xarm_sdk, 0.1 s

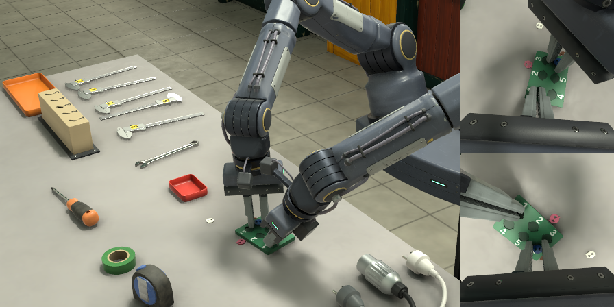R 578 -59 24, -5 0 -100, 75 -66 -4, 15. L 599 10 24, 6 -57 -82, -99 -16 4, 3. Camera 1312 895 805, -51 -72 -46, -79 61 -6
right.set_servo_cartesian([578.2, -58.7, 23.9, -177.9, 1.8, 48.6])
right.set_gripper_position(116)
left.set_servo_cartesian([599.2, 9.7, 24.3, 177.0, -35.0, -78.8])
left.set_gripper_position(26)

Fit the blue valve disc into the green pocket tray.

right.set_servo_cartesian([578.1, -58.3, 22.3, -177.9, 1.8, 48.5])
right.set_gripper_position(81)
left.set_servo_cartesian([599.1, 10.0, 20.5, 176.9, -34.7, -78.7])
left.set_gripper_position(52)
